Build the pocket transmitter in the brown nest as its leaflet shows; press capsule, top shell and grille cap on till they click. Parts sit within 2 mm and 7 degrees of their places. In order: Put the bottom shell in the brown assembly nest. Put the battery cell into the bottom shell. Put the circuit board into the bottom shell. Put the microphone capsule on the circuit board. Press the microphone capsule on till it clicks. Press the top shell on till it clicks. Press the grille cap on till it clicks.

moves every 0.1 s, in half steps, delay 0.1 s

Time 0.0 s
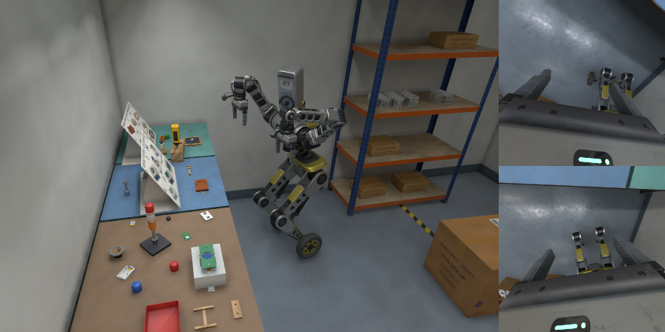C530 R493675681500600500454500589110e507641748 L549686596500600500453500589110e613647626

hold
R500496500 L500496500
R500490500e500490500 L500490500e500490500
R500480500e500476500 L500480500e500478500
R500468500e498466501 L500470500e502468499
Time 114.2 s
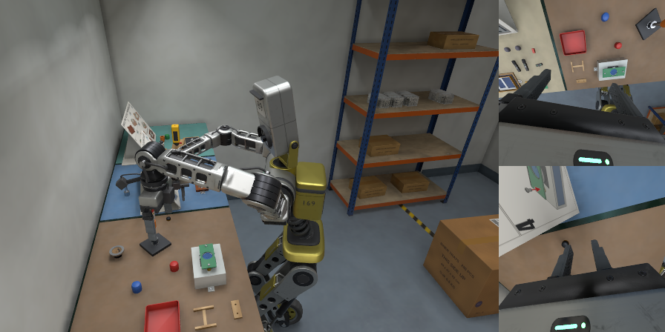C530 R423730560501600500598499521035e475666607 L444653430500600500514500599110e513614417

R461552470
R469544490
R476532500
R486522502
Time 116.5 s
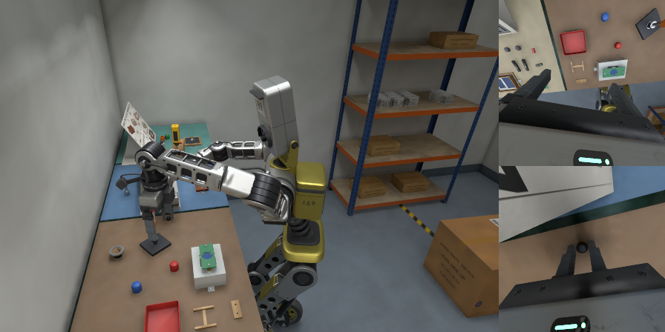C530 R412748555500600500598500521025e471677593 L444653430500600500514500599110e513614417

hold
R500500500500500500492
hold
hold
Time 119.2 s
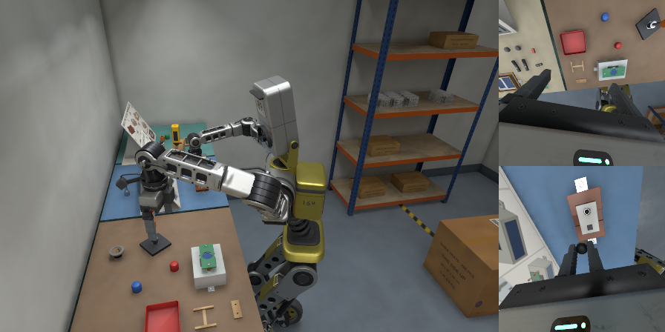C530 R440731623500600500598500521020e508666643 L444653430500600500514500599110e513615417

R508518549
R507514532
R503510521
R502508513
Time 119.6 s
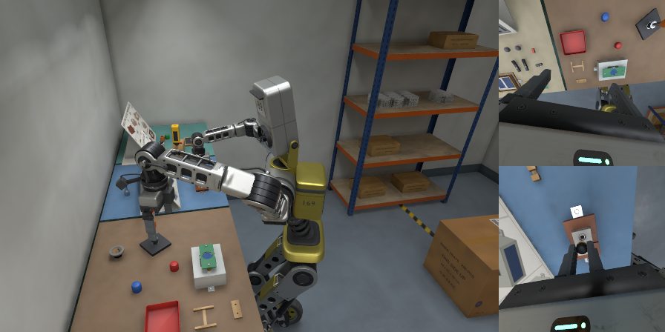C530 R441735631500600500598500521020e511668644 L444653430500600500514500599110e513615417

R501506506
R502504504
hold
hold
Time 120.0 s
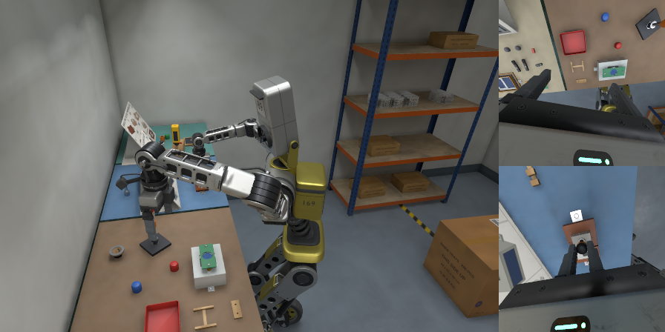C530 R441736632500600500598500521020e511668644 L444653430500600500514500599110e513615417

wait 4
R499504498501498502500
R499510498500498504500
R500514500498500505500
R500514500499500507500
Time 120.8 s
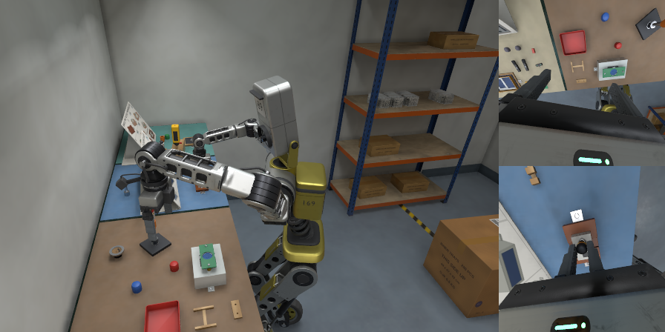C530 R441738632498600500598502521020e512669645 L444653430500600500514500599110e513614417

R499512498501500506500
R500512500500500504500
R500512500
R500510500
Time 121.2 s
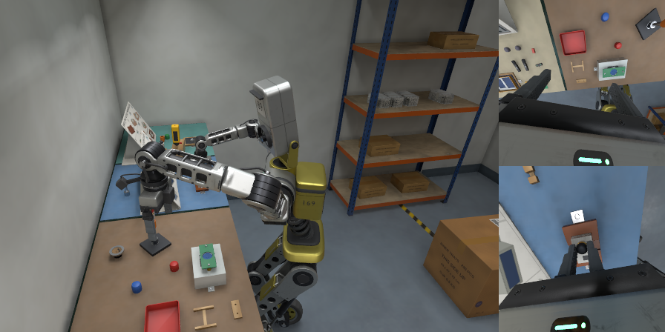C530 R441740632494600500597505522020e514670645 L444653430500600500514500599110e513614417

R500506500
R500506500
hold
hold
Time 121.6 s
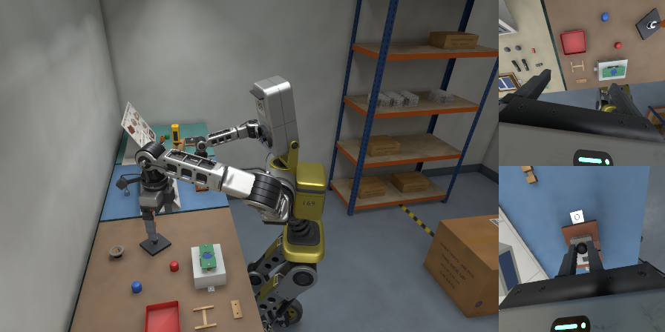C530 R441741632494600500597506522020e514670645 L444653430500600500514500599110e513614417

hold
hold
hold
R500512500
R500518500
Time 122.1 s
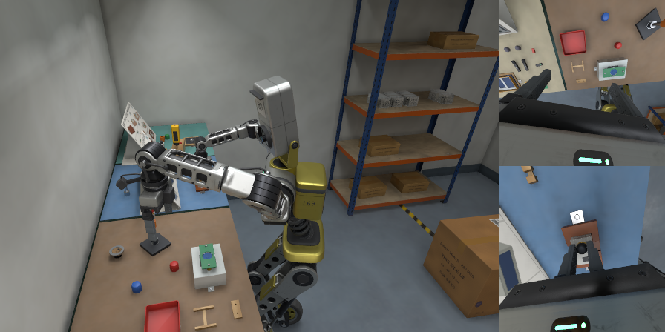C530 R441741632494600500597506522020e513670645 L444653430500600500514500599110e513615417

R500520500
R500522500
hold
R502522499
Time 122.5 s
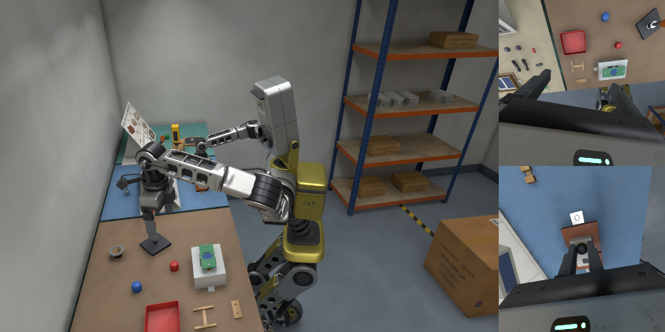C530 R441742632494600500598506521020e513671645 L444653430500600500514500599110e513614417

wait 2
R500514500
R500508500
R500504500
R499500498
hold
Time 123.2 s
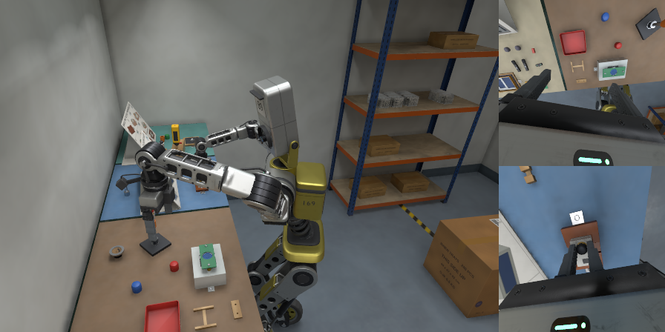C530 R441742632495600500598505522020e513671645 L444653430500600500514500599110e513615417

R499500498500500500510
R499500498500500500509
hold
hold
